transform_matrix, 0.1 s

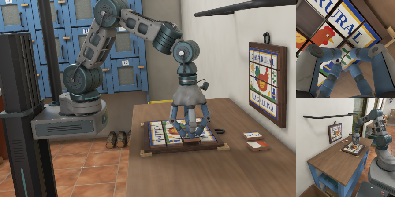R 493 -332 872, 0 0 -100, -1 -100 0, 29, tips 0 -24 158, 24 0 157, 0 24 157, -24 0 158. Base. Camera 354 -1337 1224, 1 97 -22, 100 -3 -8
matrix: 1.000 -0.006 0.001 0.493 -0.006 -1.000 -0.001 -0.332 0.001 0.001 -1.000 0.872; gripper: 0.029; thumb: 0.000 -0.024 0.158; index: 0.024 0.000 0.157; middle: 0.000 0.024 0.157; ring: -0.024 0.000 0.158
base: 0.000 0.000 0.000

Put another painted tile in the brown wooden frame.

matrix: 1.000 -0.006 0.000 0.494 -0.006 -1.000 -0.001 -0.332 0.000 0.001 -1.000 0.867; gripper: 0.015; thumb: 0.000 -0.010 0.151; index: 0.005 0.000 0.148; middle: 0.000 0.006 0.148; ring: -0.005 0.000 0.149
